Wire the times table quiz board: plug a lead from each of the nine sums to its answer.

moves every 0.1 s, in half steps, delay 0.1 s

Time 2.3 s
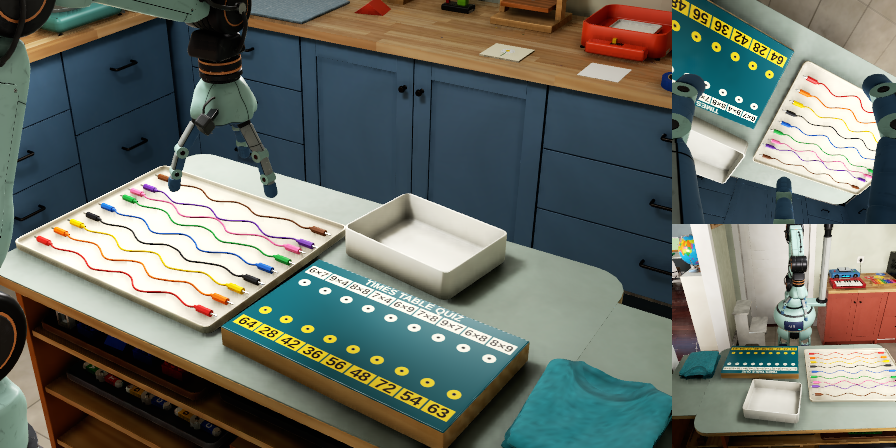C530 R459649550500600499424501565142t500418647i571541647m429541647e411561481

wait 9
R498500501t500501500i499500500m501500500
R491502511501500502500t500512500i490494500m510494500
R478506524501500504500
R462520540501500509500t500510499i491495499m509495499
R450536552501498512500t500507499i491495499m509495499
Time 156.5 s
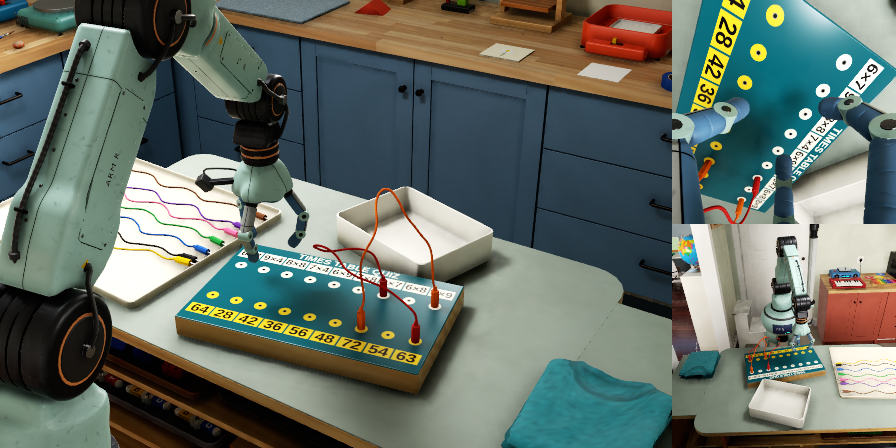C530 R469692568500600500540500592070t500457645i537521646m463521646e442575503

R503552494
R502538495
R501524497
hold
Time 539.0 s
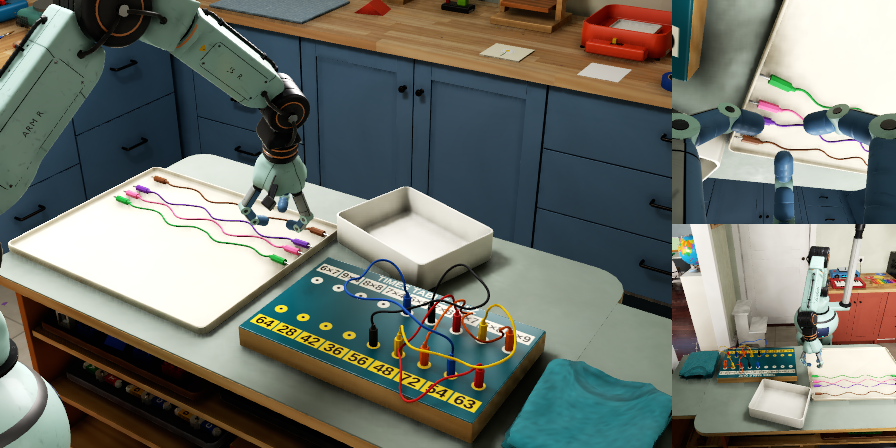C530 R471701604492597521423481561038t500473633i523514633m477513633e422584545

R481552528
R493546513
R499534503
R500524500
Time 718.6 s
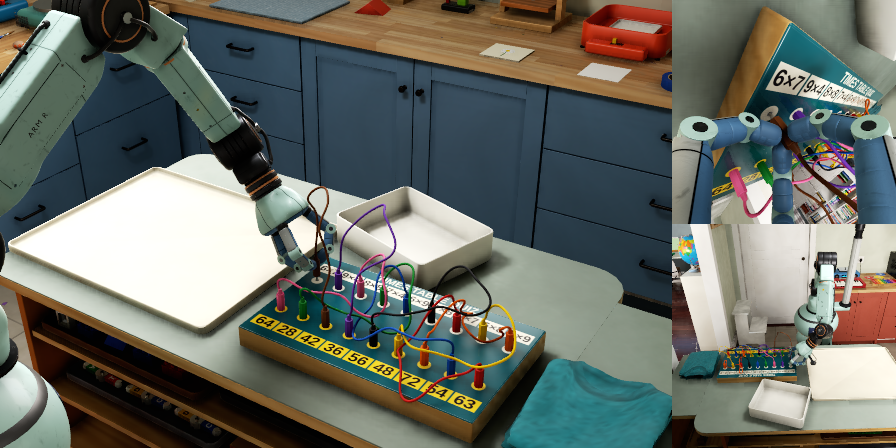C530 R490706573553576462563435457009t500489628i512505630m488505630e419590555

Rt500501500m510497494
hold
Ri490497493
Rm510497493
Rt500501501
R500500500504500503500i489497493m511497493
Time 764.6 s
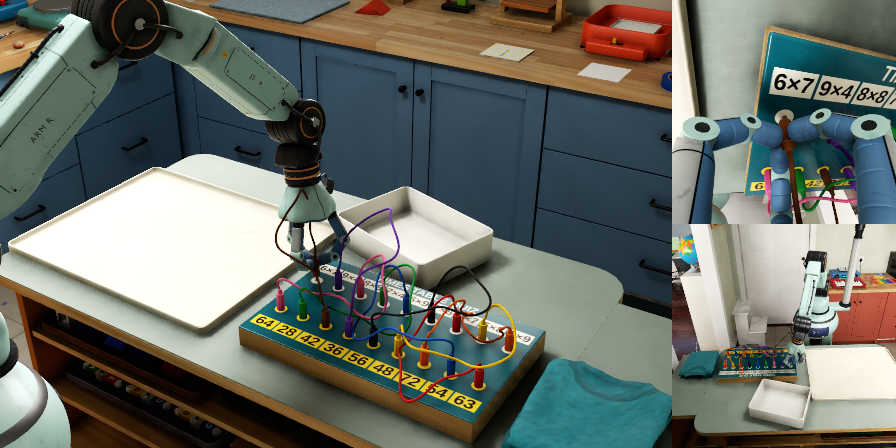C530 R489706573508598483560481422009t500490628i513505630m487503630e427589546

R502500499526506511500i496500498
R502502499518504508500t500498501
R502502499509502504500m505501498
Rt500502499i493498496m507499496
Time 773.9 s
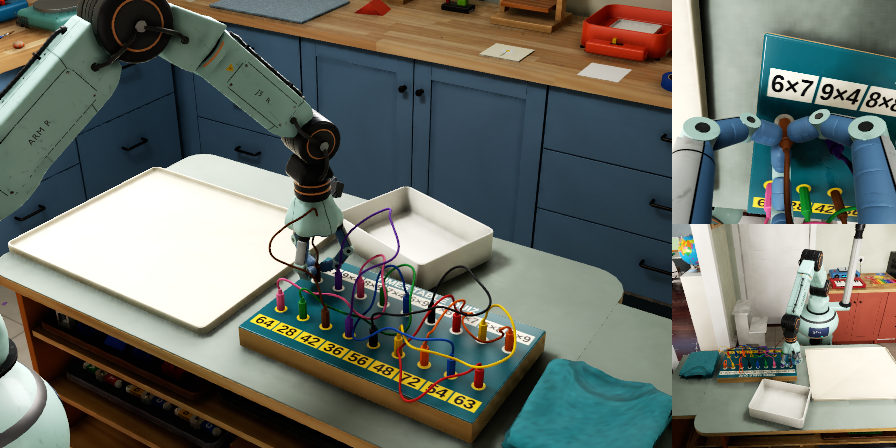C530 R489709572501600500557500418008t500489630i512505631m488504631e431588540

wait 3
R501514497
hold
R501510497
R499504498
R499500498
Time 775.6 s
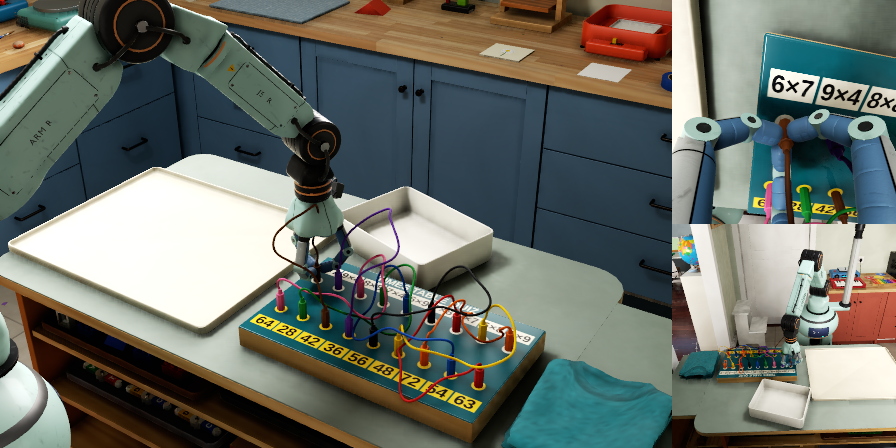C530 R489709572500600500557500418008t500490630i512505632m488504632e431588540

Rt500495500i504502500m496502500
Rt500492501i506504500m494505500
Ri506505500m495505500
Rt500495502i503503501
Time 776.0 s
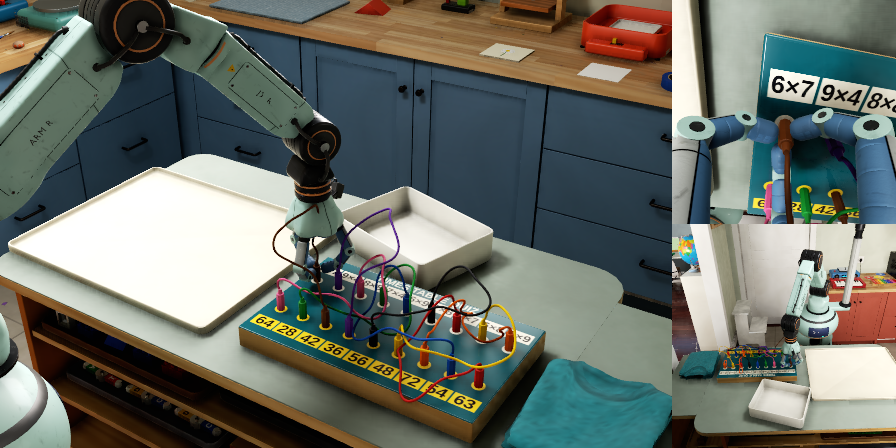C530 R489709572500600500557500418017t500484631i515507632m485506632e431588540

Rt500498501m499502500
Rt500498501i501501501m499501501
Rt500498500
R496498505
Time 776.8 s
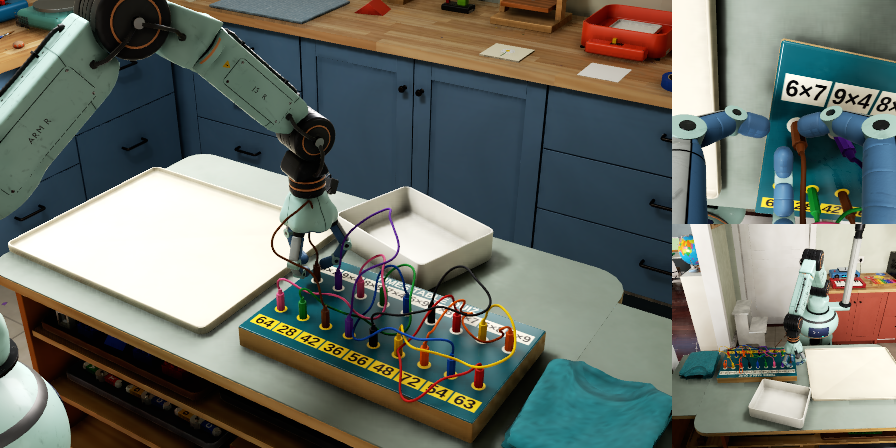C530 R486708576500600500559500419027t500478632i519511633m481510633e429587541

R458472548500478500500
R460470544500476500500
R471478534500478500500
R484488520500486500500
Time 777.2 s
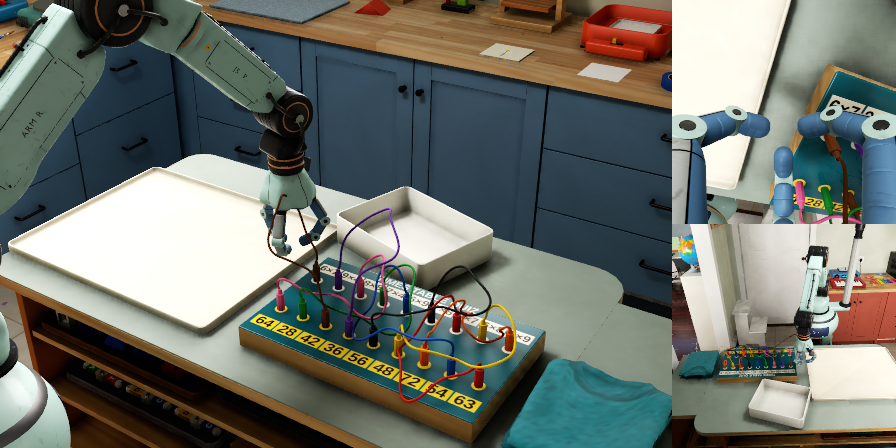C530 R478702585501600500570500429027t500478632i519511633m481510633e423584544

hold
R500498500
hold
R500500500
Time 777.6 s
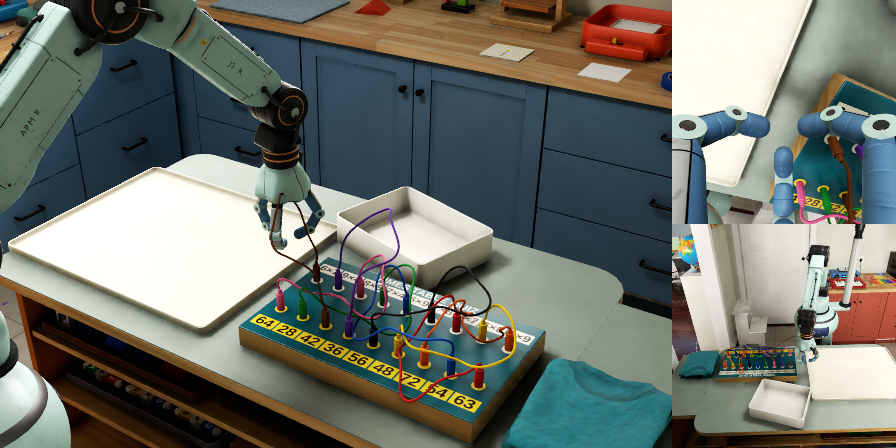C530 R476701587501600500573500432027t500478632i519511633m481510633e422583545

hold
R496500497
R486500492
R474500485
R458502468500496500500
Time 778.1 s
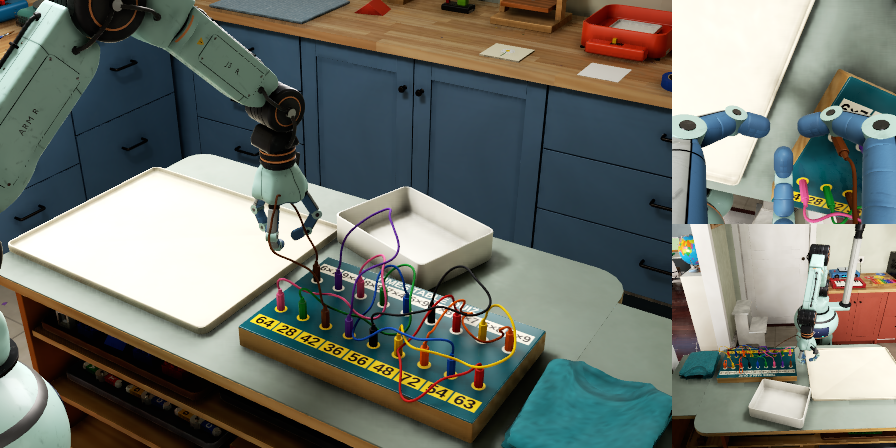C530 R474701586500600500573500432027t500478632i519511633m481510633e421582544

R446504452498492501500
R450510436499484503500
R459514429501480502500
R476516431500480500500
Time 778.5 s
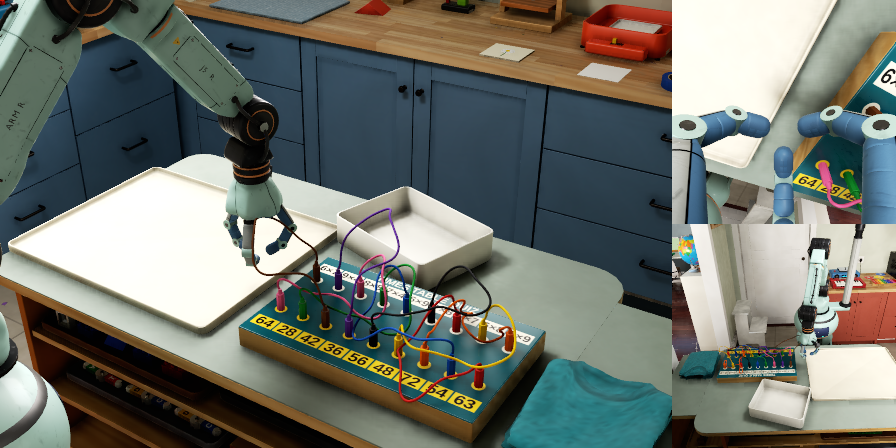C530 R464702574500600500579500439027t500478632i519511633m481510633e416576540

R490518435498484501500
R507518446498492501500
R518514458
R519510472500498500500
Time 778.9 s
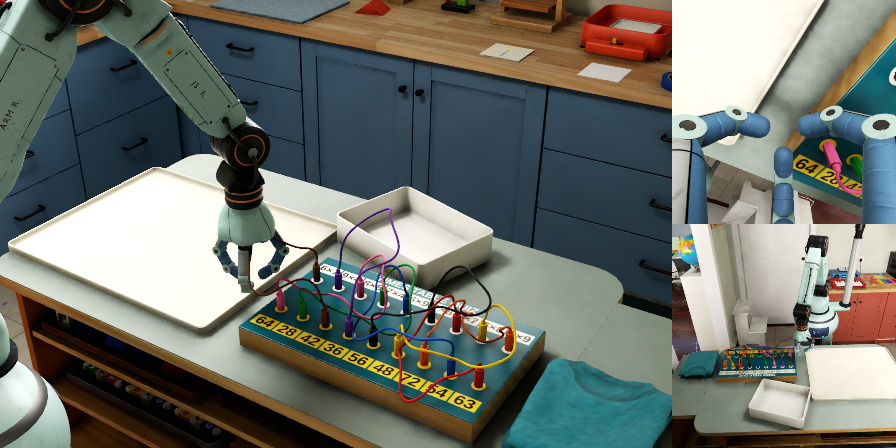C530 R463706561500600500585500447027t500478632i519511633m481510633e416574535

R512506484
R507502492
hold
R500500500
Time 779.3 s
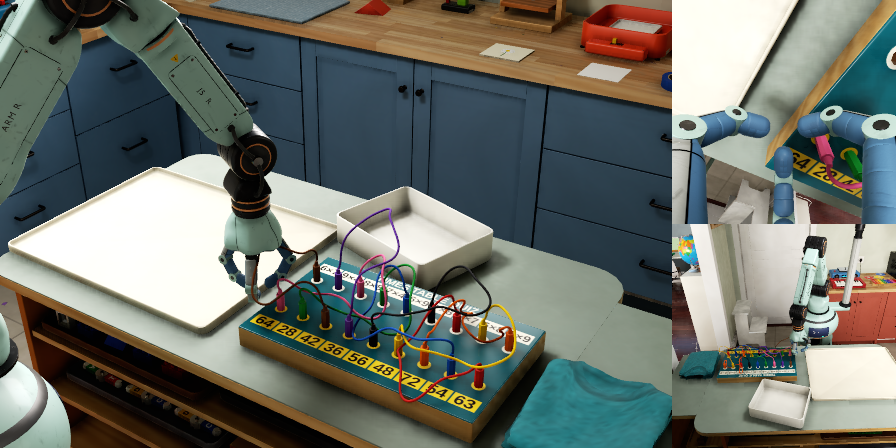C530 R465707558500600500585501447027t500478632i519511633m481510633e418574533

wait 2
R505502497
R512502493
R520504487
R525504484t500501500i499500499m502499499
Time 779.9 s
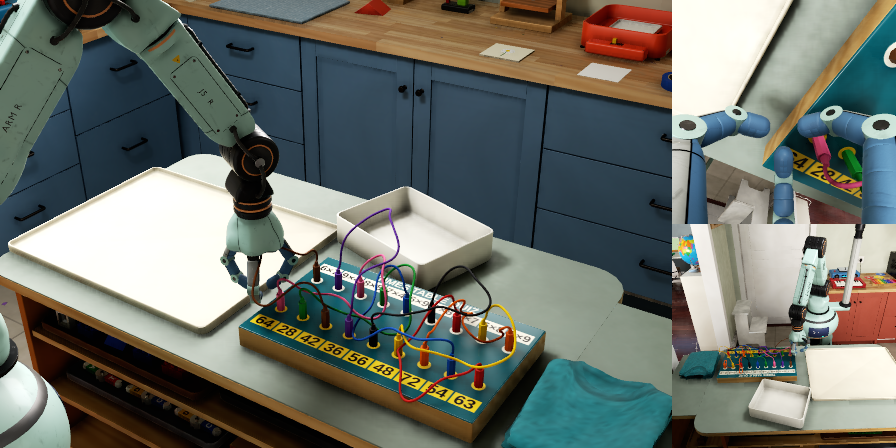C530 R467707557500600500585500447027t500478632i519511633m481510633e419575533

R527504483i499500500m501500500
R525506484
R520504487t500504498i494496497m506497497
R518502490t500505500i496498500m504498500
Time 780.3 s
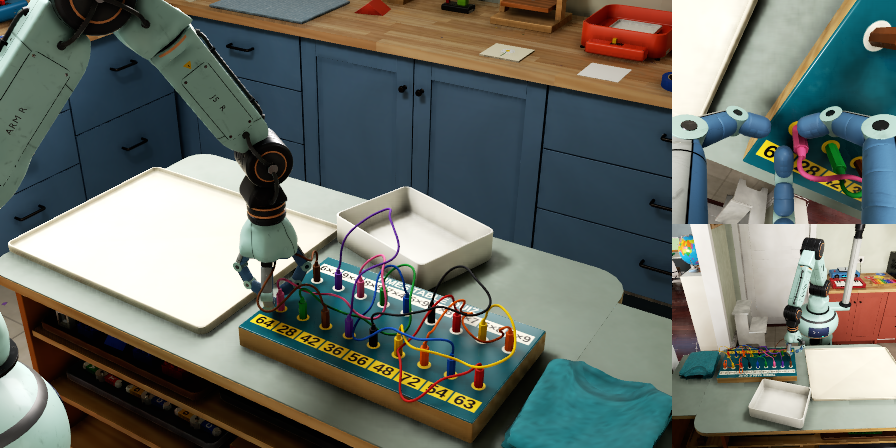C530 R472708554499600500585501447026t500479632i518511632m482510633e422576532

R511502494t500504498i494497497m506496497
R505502497t500510494i487493491m514492490
R504500498t500502499i496498498m504498498
Rt500506498i491495495m510495494
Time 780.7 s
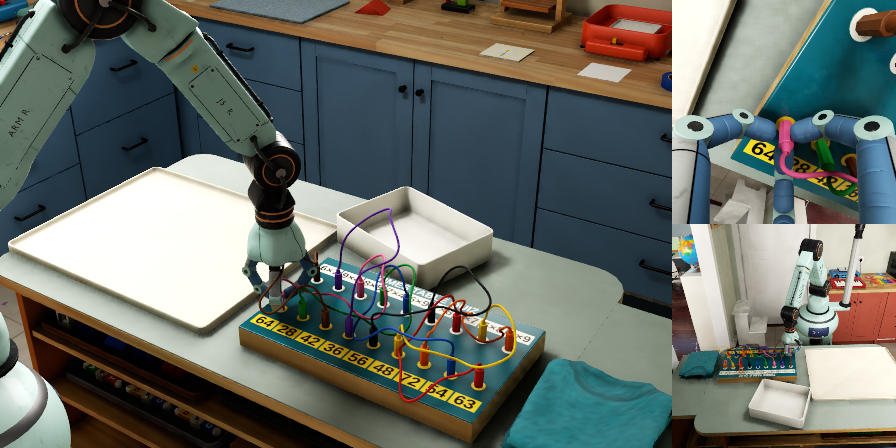C530 R475709552499600500585501447011t500486630i511507629m488506630e424577532

Rt500495505i503503504m498503503
Rt500502500i494498498m507497497
Rt500509494i485493489m516492488
Rt500517487i478488479m524488478
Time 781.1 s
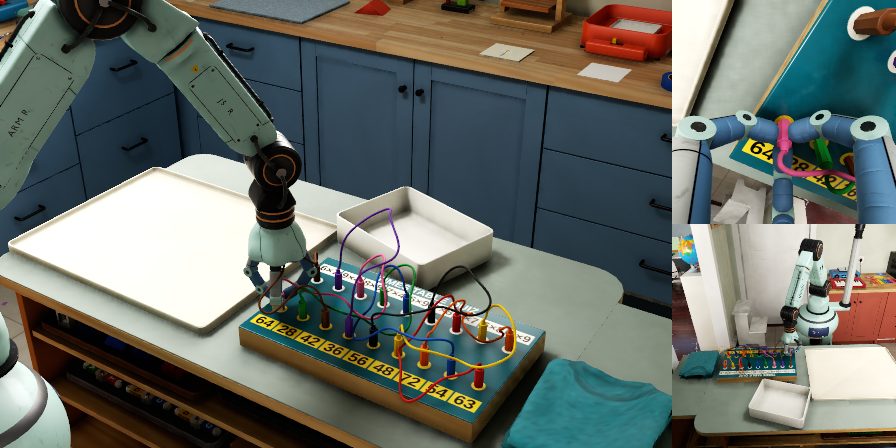C530 R475709552500600500585500447011t500486631i511506631m488506631e424577532

Rt500517488i477488479m525487477
hold
Ri477487478
Rt500517487i476487477m526487475
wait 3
R500500500
hold
hold
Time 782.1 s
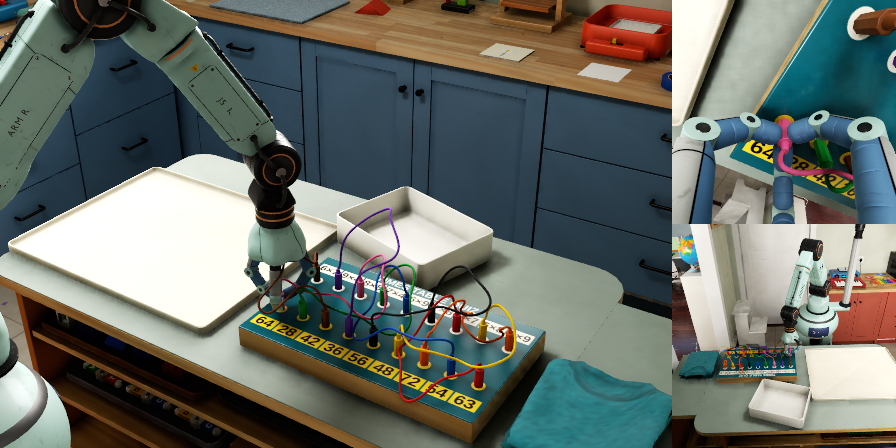C530 R475708552500600500585500447007t500489631i511506631m489505632e423577532

R500498500
hold
hold
R500496500
hold
Rt500518486i475486476m526486474
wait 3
Rt500519485i475486475m527486473
hold
hold
R500496500t500519484i474485474m527485472
hold
hold
R500500500t500517486i476486477m525486475
R500502500t500508492i486492487m516492486
Rt500495499i502501498m499501497
Rt500490500i507505500m494505499
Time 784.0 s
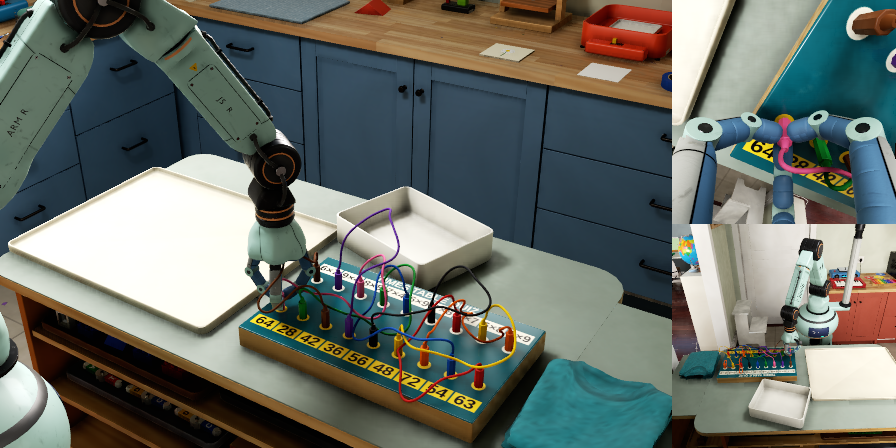C530 R475708552500600500585500447007t500490632i510506633m489505633e423577531

Rt500489502i508506501m492506500
Rt500493501i507505501m493506500
Rt500498500i503502500m497502500
Rt500499500i502501500m499501500
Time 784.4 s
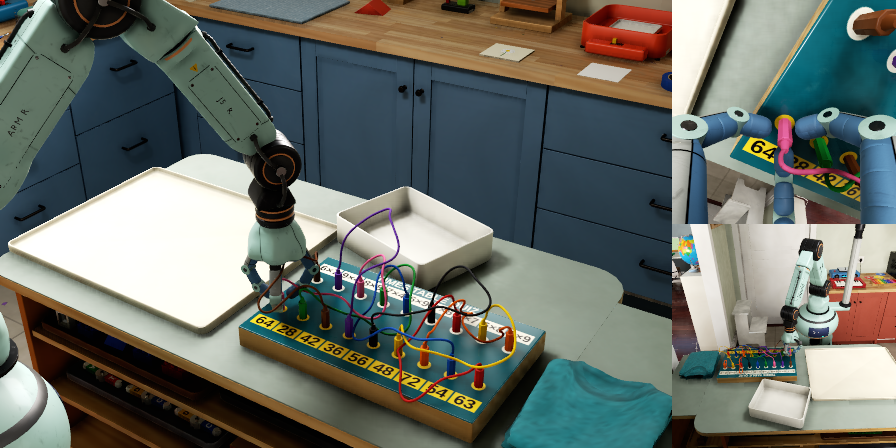C530 R475708552500600500585500447026t500479633i518510633m482510632e423577531

hold
R498500501
R491498505
R484494509
R474492514
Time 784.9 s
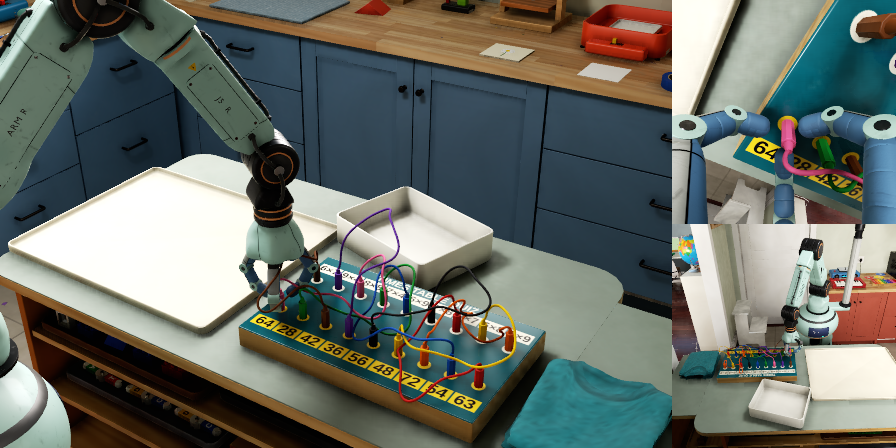C530 R474708553500600500585500447028t500478633i519511633m481511632e423577532

R463488520
R453480526
R445476528
R440468532
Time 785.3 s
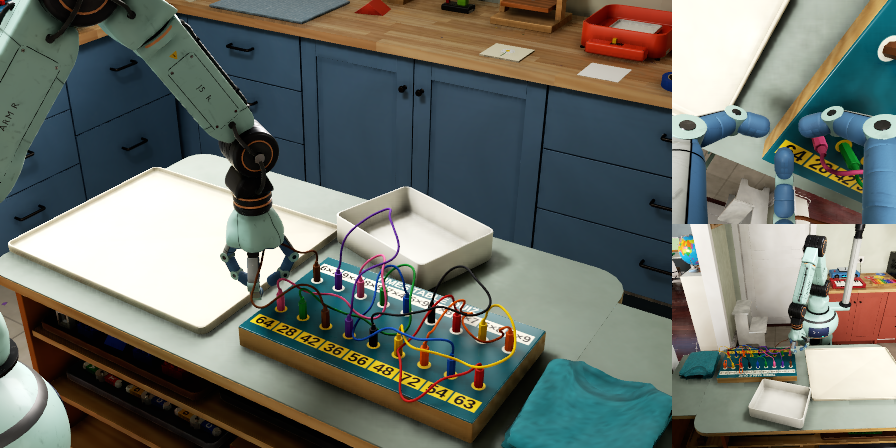C530 R463704558500600500585500447028t500478633i519511633m481511632e415572532

R441464534
R451472527
R467480518
R485490510
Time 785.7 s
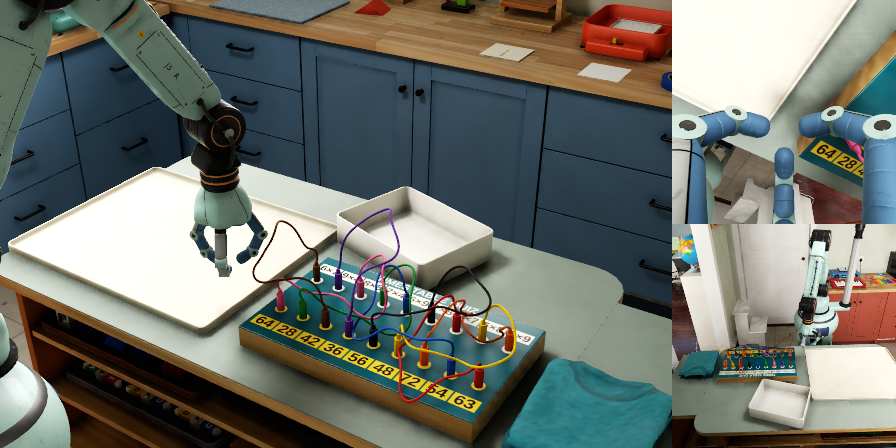C530 R453698564500600500585500447028t500478633i519511633m481511632e407568532

hold
hold
hold
R496488497500490500500
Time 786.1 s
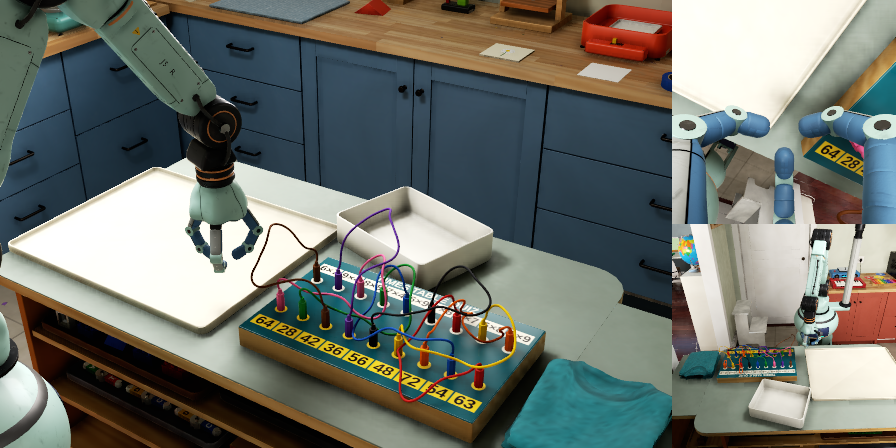C530 R452697565500600500585500447028t500478633i519511633m481511632e406567531

R494472497500476500500
R491452491500460500500
R491434484500444500500
R498422471498428501500
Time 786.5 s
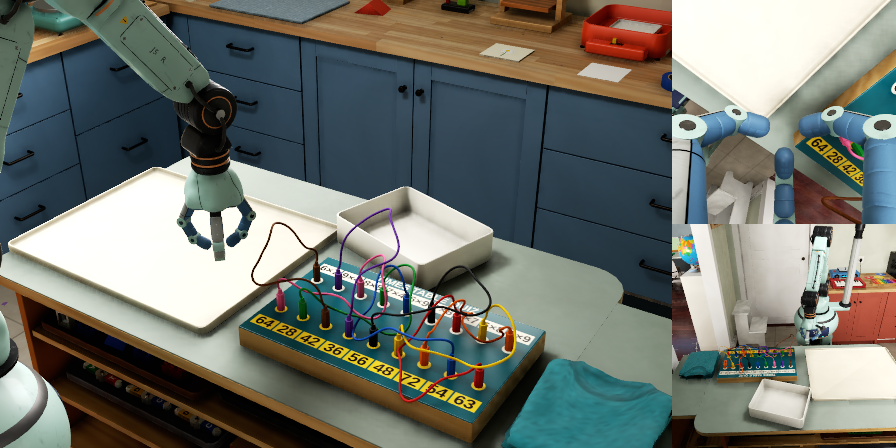C530 R451689563500600500595500468028t500478633i519511633m481511632e401564528

R509418459498418501500
R522424445500418500500
R534434436500422500500
R544444435497422499500
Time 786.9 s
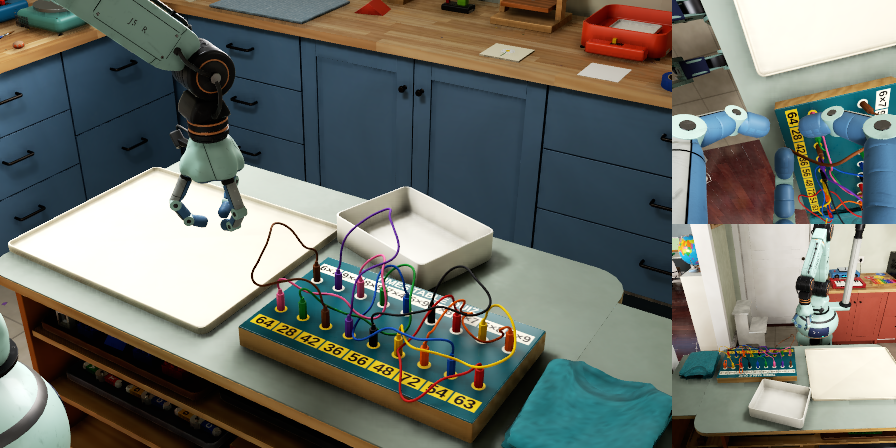C530 R454672553500600500596500527028t500478633i519511633m481511632e391559519

R556456440497422499500
R572470448499420498500
R584484454499422498500
R602496461497418499500
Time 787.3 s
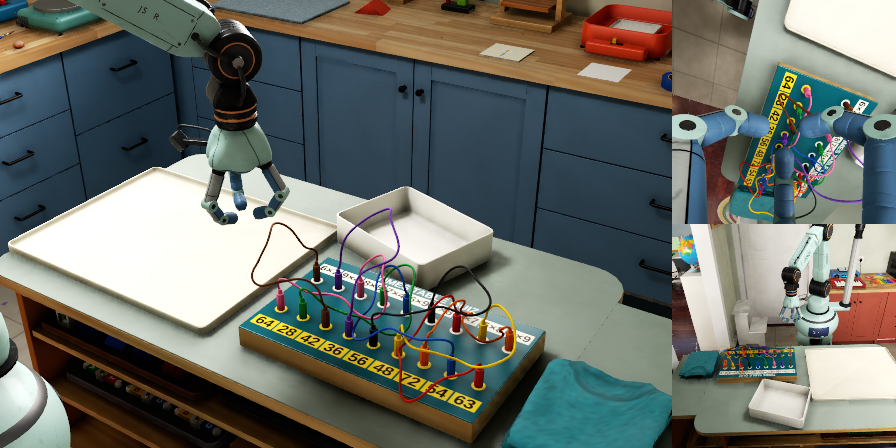C530 R467663540500600500564500576028t500478633i519511633m481511632e392558516

R611506465497414499500
R615510469499412498500
R615510469499414498500
R604510473499424498500
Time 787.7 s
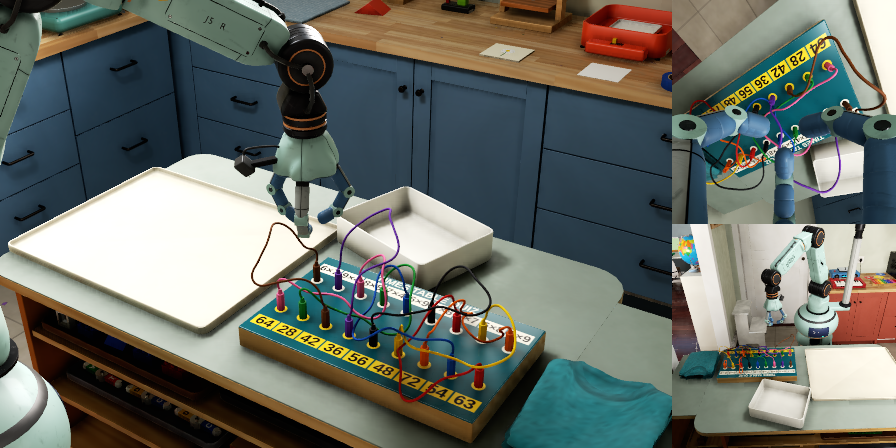C530 R491664532499600500505500600028t500478633i519511633m481511632e410565518

R590510476501434497500
R565508485501450497500
R543506491498468496500
R519502497499486498500
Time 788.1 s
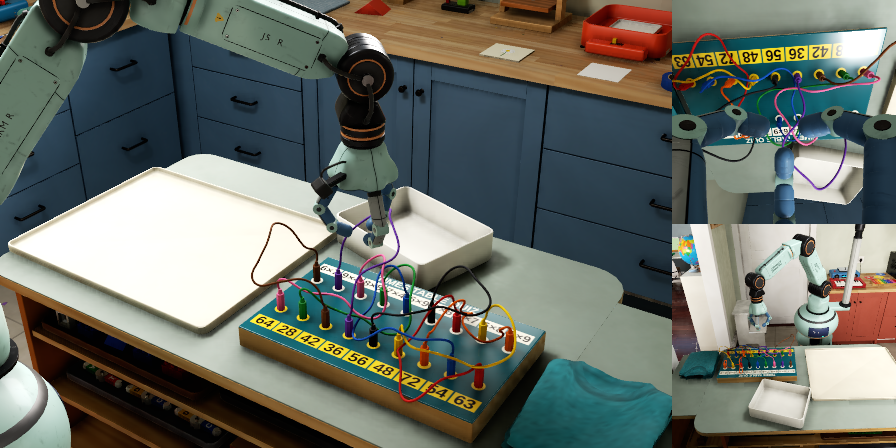C530 R509666528500600500460500591028t500478633i519511633m481511632e427575517

R504500500
hold
R500500500499500498500
hold
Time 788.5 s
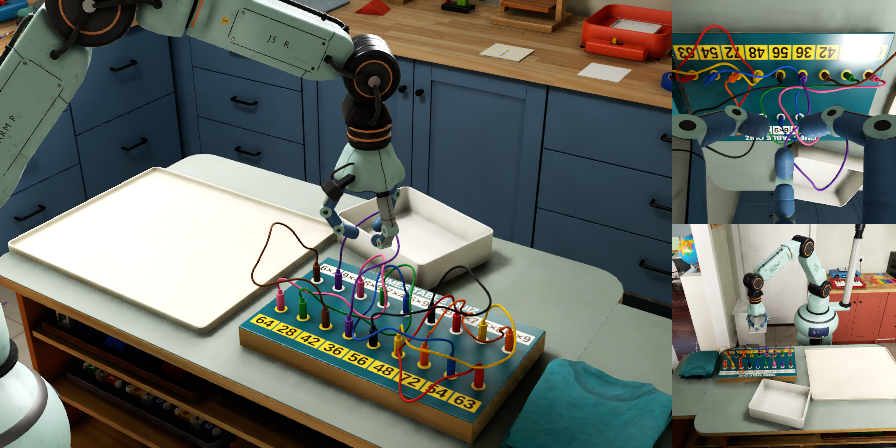C530 R510666527500600500458500591028t500478633i519511633m481511632e427575517

hold
B500496500
B499489500
B497482500
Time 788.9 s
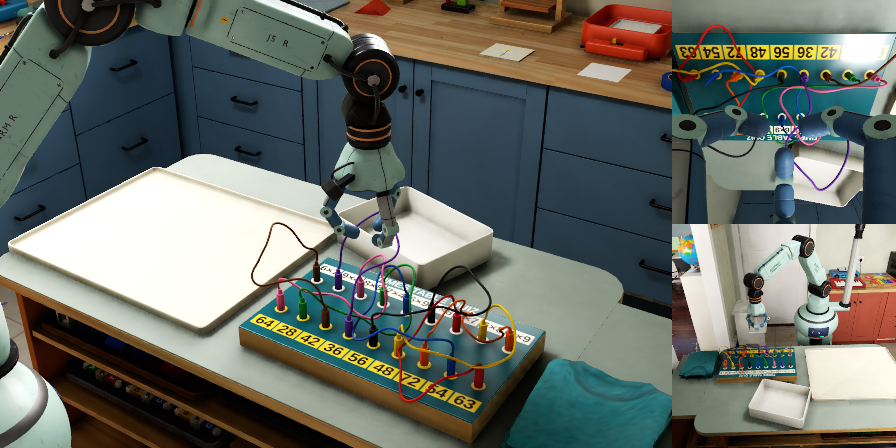C530 R511666527501600499458501591028t500478633i519511633m481511632e427575517

B497476500
B496471499
B496468499
B496467499
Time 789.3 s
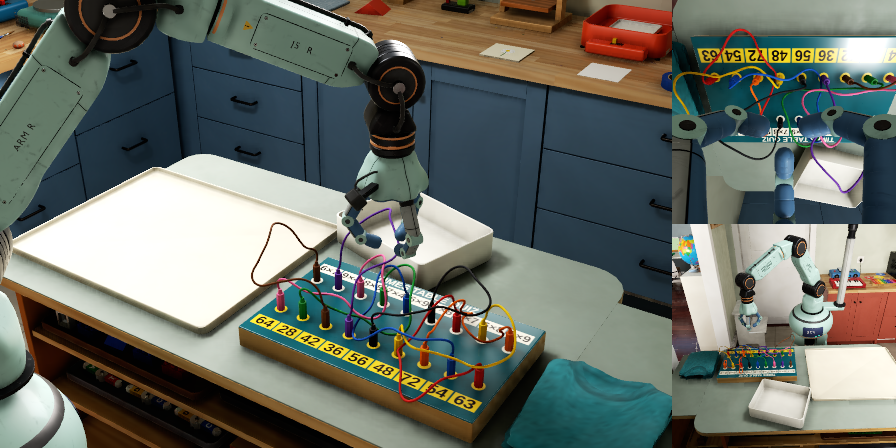C530 R519666519501600499458501591028t500478633i519511633m481511632e434575510

B496469500
B497472500
B498478500
B498484500
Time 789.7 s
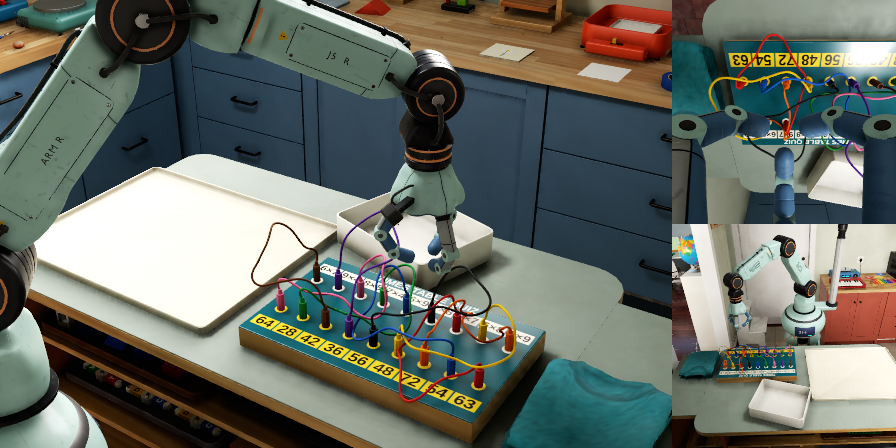C530 R529666510501600500458501591028t500478633i519511633m481511632e445575501

B498491500
hold
hold
hold
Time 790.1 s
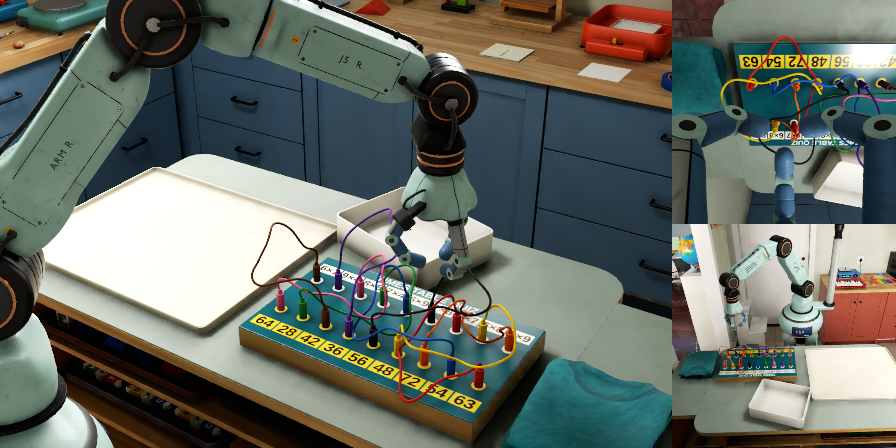C530 R531666507501600500458501591028t500478633i519511633m481511632e448575497

hold
hold
hold
hold
